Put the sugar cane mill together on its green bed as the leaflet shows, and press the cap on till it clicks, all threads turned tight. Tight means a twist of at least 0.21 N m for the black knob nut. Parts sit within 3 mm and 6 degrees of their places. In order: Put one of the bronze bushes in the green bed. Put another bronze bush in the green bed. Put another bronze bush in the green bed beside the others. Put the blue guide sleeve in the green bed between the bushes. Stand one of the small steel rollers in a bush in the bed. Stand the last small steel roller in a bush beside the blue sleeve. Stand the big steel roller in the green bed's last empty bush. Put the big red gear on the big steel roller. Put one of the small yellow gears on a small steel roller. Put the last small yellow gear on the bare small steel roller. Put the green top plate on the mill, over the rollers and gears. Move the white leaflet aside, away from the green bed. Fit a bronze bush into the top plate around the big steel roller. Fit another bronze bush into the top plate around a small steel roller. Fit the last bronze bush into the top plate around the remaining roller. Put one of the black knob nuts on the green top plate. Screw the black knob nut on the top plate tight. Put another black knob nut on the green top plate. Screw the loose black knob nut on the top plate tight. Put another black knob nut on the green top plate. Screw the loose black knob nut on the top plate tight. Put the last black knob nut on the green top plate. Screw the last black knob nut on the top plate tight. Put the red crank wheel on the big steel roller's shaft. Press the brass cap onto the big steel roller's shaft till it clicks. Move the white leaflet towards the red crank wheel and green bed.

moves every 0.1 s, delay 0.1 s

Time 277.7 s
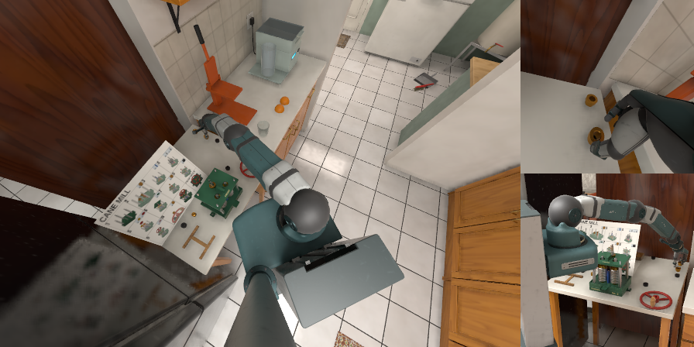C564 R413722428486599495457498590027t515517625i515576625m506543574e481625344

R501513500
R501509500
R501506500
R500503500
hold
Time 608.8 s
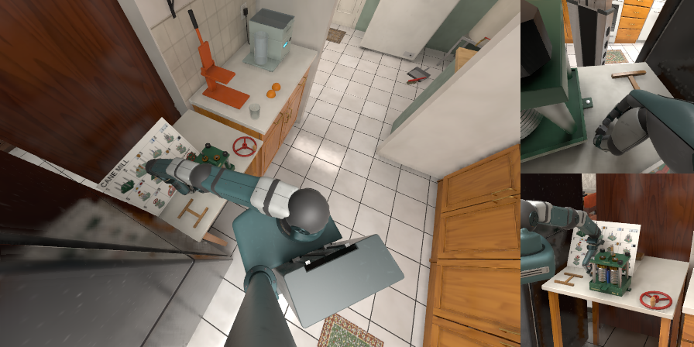C564 R408727340524586544534535413011t515528624i515564625m506544563e455634309

R501496500
hold
R500499500
hold
hold
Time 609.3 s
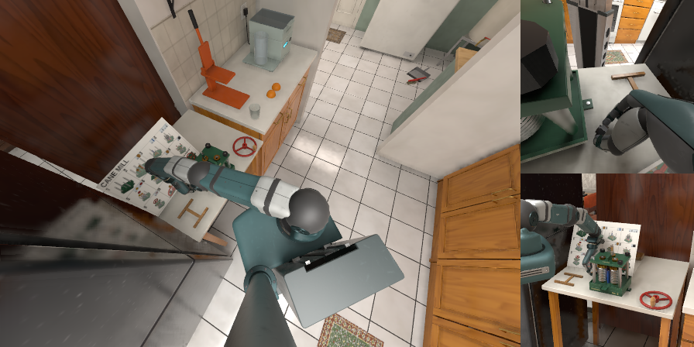C564 R407726340524586544534535413011t515528624i515564625m506545563e455631309

hold
hold
R501495500
R501489499501501501500
R503488497504504505500
R507491494507508508500
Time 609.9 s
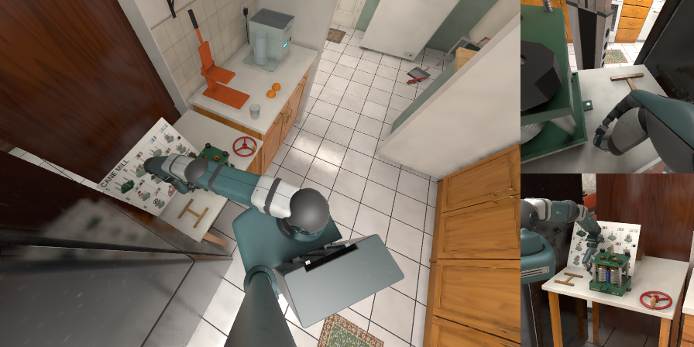C564 R408723339523586546531538413011t515528624i515564625m506545563e453621310

R510493492509510510500
R511494492509512511500
R511496492509512512500
R512497492508512513500
R512497492507512513500
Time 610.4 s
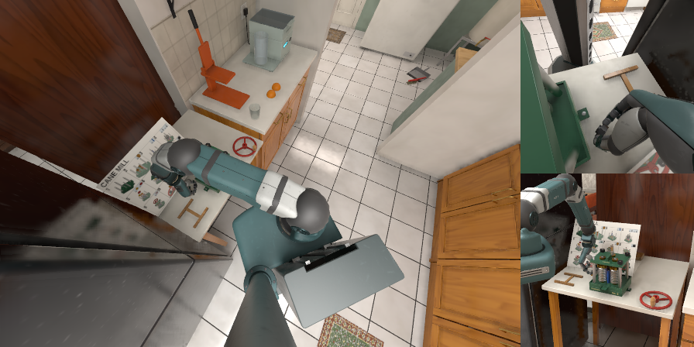C564 R412720335517582554506554416011t515528624i515564625m506545563e453599308

R511497492507513513500
R511498492506513513500
R511498491505513514500
R511498491505512514500
R511498490504512514500
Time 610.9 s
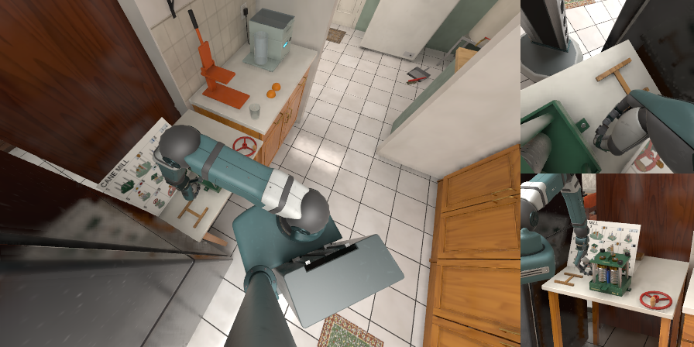C564 R417719331511579560474561425011t515528624i515564625m506545563e456584306

R511499490503512514500
R511500490503513515500
R512500491502513515500
R512501492501512515500
R512502492501511515500
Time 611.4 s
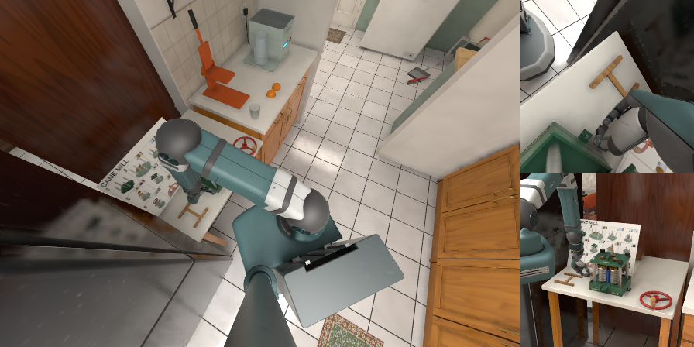C564 R424719326503578563440552439011t515528624i515564625m506545563e459577304

R512503492500511516500
R513503493500511516500
R514503494499511516500
R514502495499511516500
R515502496499511516500
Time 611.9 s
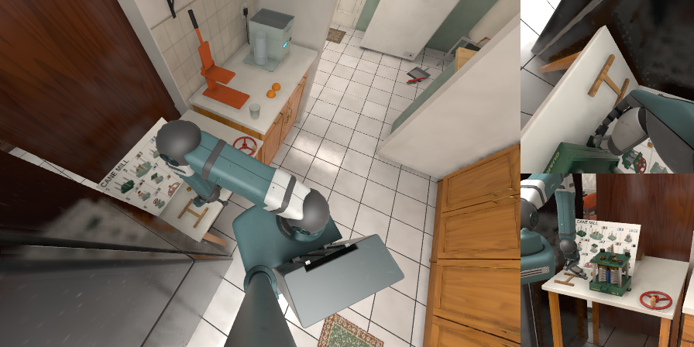C564 R429720323495578562419533452011t515528624i515564625m506545563e458579305

R516503498499510516500
R516503499499510516500
R513506500499508514500
R510509501500506510500
R506510501500503506500
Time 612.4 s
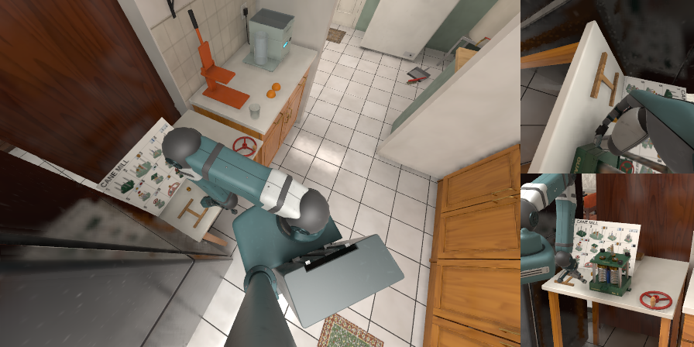C564 R436722322485577562406509466011t515528624i515564625m506545563e456588308

R503510500
R501509500
R500507500
R500505500
R500505500
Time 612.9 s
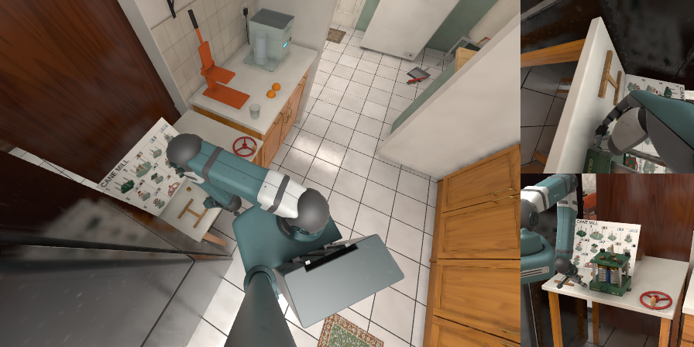C564 R437727322484576562405506468011t515528624i515564625m506545563e454596309

R500504500
R500503500
R500502500
hold
hold
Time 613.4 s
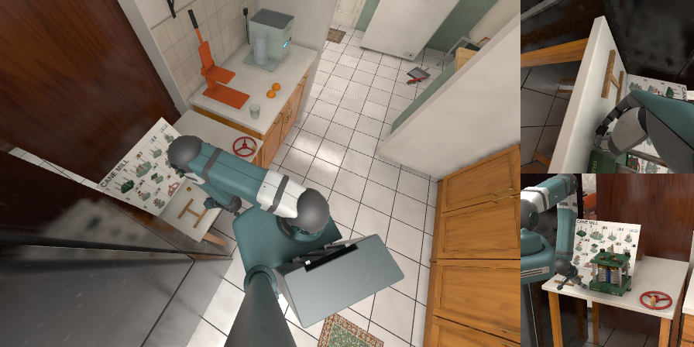C564 R437728322483576562405506468011t515528624i515564625m506545563e454598309

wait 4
Rt501505499i501495499
Rt500499500i500499500
Rt500498500i500502500
Rt500496500i500504500
Rt500493500i500508500m500500502
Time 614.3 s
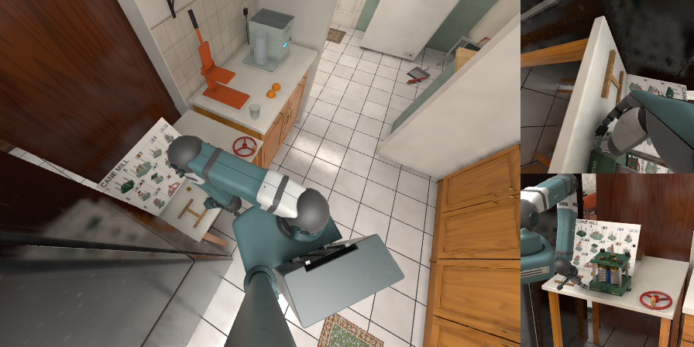C564 R437728322484576562405506468014t515526624i515566625m506545563e454598309

Ri500508500m500499506
Ri500505500
Rm500500506
Rm500500506
Rm500500505
